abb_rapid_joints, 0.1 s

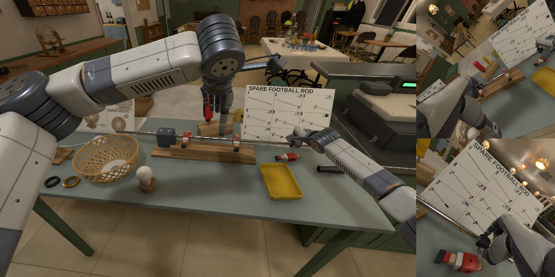R joints 57 43 -56 66 36 -38 35, 772 -370 81, 33 -2 -94, 94 -8 34, 13, tips 15 27 124, 15 66 125, 7 45 63, -10 42 56, -22 41 51. L joints 103 16 -77 97 68 -98 77, 548 -19 342, 0 0 -100, -100 0 0, 96, tips 15 12 123, 21 -106 124, 4 -106 125, -13 -107 122, -28 -104 102. Torso joints 723. Base. Head 2 38. Camera 136 3 597, 79 3 -62, 4 -100 0
T_ROB_R: MoveAbsJ [57.3,42.8,-56.1,65.9,36.0,-38.1,35.2], vmax, fine, tool0;
T_ROB_R: g_MoveTo 13.3;
T_ROB_R: Set_thumb [15.1,27.1,124.0];
T_ROB_R: Set_index [15.0,66.0,125.2];
T_ROB_R: Set_middle [6.6,44.8,62.9];
T_ROB_R: Set_ring [-10.1,41.8,56.4];
T_ROB_R: Set_little [-21.7,41.5,51.3];
T_ROB_L: MoveAbsJ [103.0,16.1,-77.1,96.9,67.7,-98.0,76.6], vmax, fine, tool0;
T_ROB_L: g_MoveTo 96.0;
T_ROB_L: Set_thumb [15.1,12.0,123.1];
T_ROB_L: Set_index [21.1,-105.7,124.2];
T_ROB_L: Set_middle [4.0,-106.2,125.3];
T_ROB_L: Set_ring [-12.5,-106.9,121.6];
T_ROB_L: Set_little [-28.1,-104.4,102.2];
Set_torso [722.5];
Set_base [0.0,0.0,0.0];
Set_head [2.0,38.1];

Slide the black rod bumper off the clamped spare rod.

T_ROB_R: MoveAbsJ [58.0,46.4,-56.2,60.7,46.8,-33.0,24.4], vmax, fine, tool0;
T_ROB_R: g_MoveTo 0.2;
T_ROB_R: Set_thumb [16.2,41.9,120.1];
T_ROB_R: Set_index [17.1,52.2,121.2];
T_ROB_R: Set_middle [6.6,44.8,62.8];
T_ROB_R: Set_ring [-10.1,42.3,55.8];
T_ROB_R: Set_little [-21.0,40.6,52.0];
Set_base [0.0,-0.1,0.0];
